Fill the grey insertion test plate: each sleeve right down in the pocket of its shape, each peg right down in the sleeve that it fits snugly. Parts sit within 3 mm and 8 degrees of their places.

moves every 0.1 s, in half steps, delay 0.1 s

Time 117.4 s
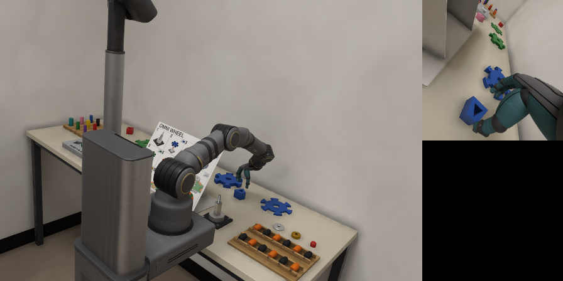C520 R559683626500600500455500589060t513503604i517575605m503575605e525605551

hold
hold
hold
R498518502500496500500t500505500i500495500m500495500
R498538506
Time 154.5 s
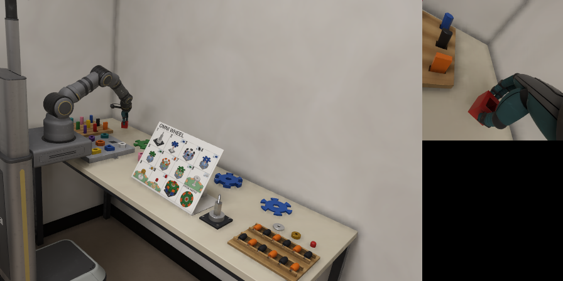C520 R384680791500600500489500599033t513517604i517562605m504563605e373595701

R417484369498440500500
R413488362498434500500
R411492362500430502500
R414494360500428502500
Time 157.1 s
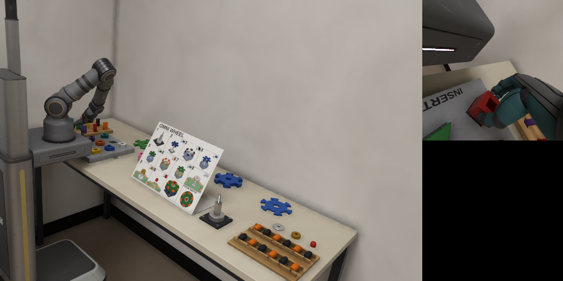C520 R338686720500600499406500535033t513517604i517562605m504563605e386580668

R500514500
R502514500
R502516500
R502514500
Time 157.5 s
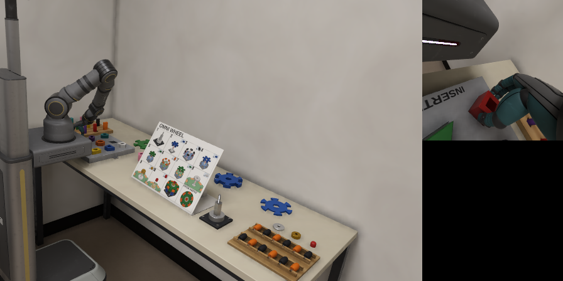C520 R338688720500600499406500535033t513517604i517562605m504563605e387582669

R500514500
R500514500
R500512500
hold
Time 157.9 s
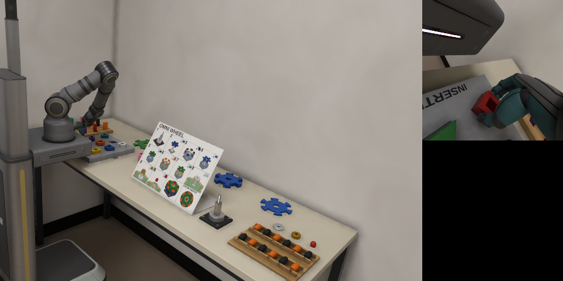C520 R338691721500600499406500535033t513517604i517562605m504563605e388584671

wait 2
R502500498t500511498i500492499m500496499
Rt500501500i500500501m500499500
R502498498t500499500i500501500m500501500
Rt500498500i500501500m500502500
R502498500t500498500i500502499m500502500
R502492500t500497500i500502500m500503500
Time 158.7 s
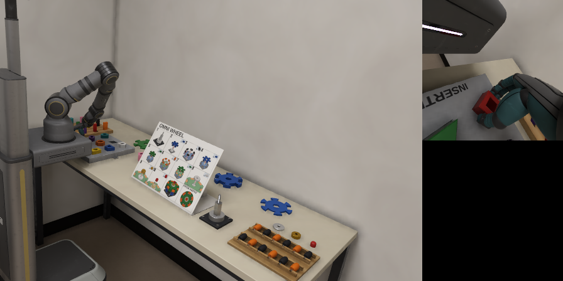C520 R338691720500600499406500535037t513515604i517564606m503565605e388584671

R502474500t500492500i500509500m500508500
R506454500500502500500t500497500i500503500m500502500
R524446501500510500500t500493500i500507500m500506500
R546452504500522500500t500494500m500504500
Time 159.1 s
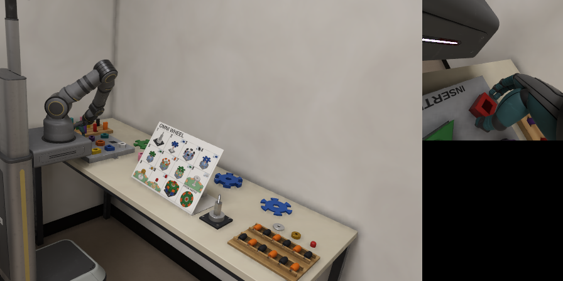C520 R339687721500600499407500535047t513510605i518570605m503570605e387582669

R578466505500540500500m500505500
R604476506500556500500t500497500
R622482505500568500500m500501500
R628484503500576500500
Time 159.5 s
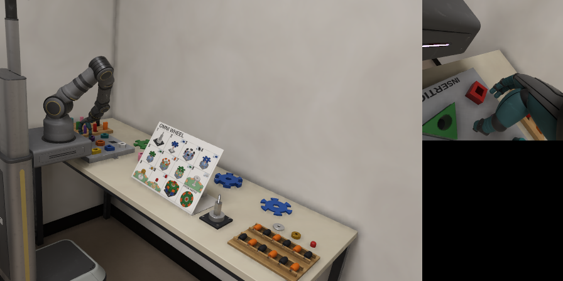C520 R351681721500600499417500555057t513504605i518574606m503574605e385577659

R626486499500580500500
R622488497500582500500
R616490495500582500500
R612492495500582498500
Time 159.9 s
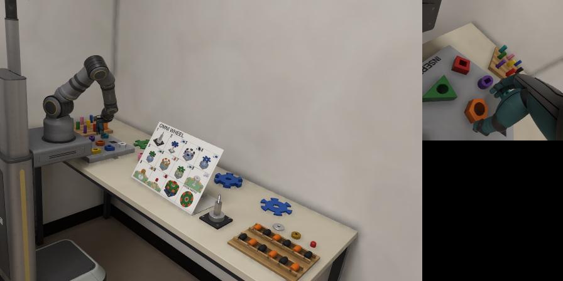C520 R373679721498600499454500589058t513504605i518574606m503574605e382575646

R606494492500582498500
R602494490500580498500
R597496488500580498500
R593498486500580498500
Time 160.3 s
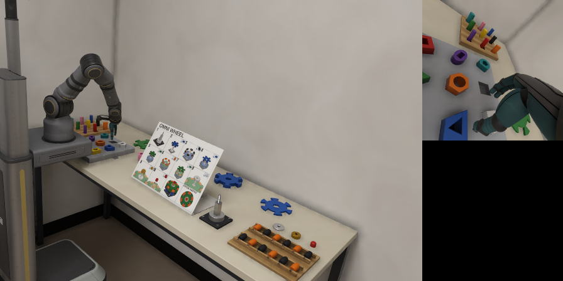C520 R390678719499600500497500600058t513504605i518574606m503574605e379573643

R587500483500582498500
R583500479500582498500
R579500477500582498500e487488518
R575502475500582498500e491490522
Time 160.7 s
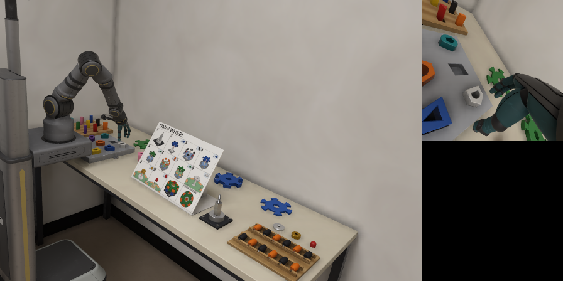C520 R404678716499600500542500591058t513504605i518574606m503574605e377571644

R573504473498582498500e495492526
R571506469498580500500e499496530
R575508465498580500500
R576512463498578500500
